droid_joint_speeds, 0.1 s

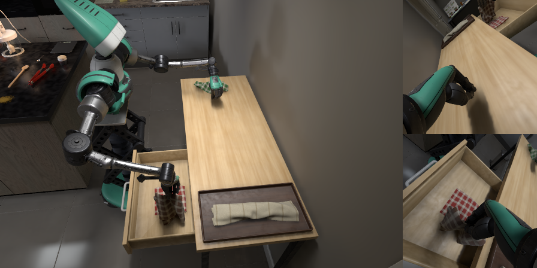R joints 106 104 -119 94 105 -77 -103, 277 -546 902, 0 -31 -95, 1 95 -31, 0, tips 13 37 124, 20 50 125, 4 51 126, -12 47 122, -27 49 109. L joints 58 18 -33 53 76 -85 -71, 587 120 932, 0 -7 -100, -7 100 -7, 0, tips 12 -41 123, 22 -47 125, 4 -51 125, -13 -51 122, -28 -53 109. Torso joints 316. Base. Camera 354 -1139 1863, 9 71 -70, 99 -12 0

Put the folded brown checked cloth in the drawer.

[-0.09, 0.00, -0.04, 0.24, -0.13, 0.16, 0.23, 1.00, 0.000, 0.000, 0.000, 0.000, 0.000, 0.000, 0.000, 0.000, 0.000, 0.000, 0.000, 0.000, 0.000, 0.000, 0.000, 0.00, 0.00, 0.00, 0.01, 0.00, 0.00, 0.00, 1.00, 0.000, 0.000, 0.000, 0.000, 0.000, 0.000, 0.000, 0.000, 0.000, 0.000, 0.000, 0.000, 0.000, 0.000, 0.000, 0.000, 0.000, 0.000, 0.00]
